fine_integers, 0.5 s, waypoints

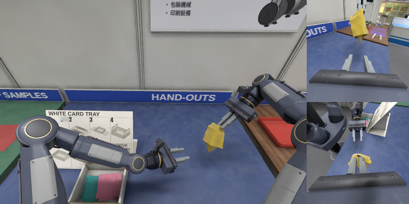R 479 -290 1070, -27 65 -71, 92 40 1, 8. L 415 -131 954, 34 -89 -30, -93 -36 2, 33. Base. Camera 60 -1 1512, 80 0 -61, 0 -100 0
47919,-29033,106971,-13332,-20380,-5601,782,41499,-13135,95381,17424,-11757,12619,3326,0,0,0

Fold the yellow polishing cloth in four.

46636,-29131,106945,-12447,-21107,-5131,532,40688,-14046,95613,16704,-11585,12059,3326,-2,-3,0
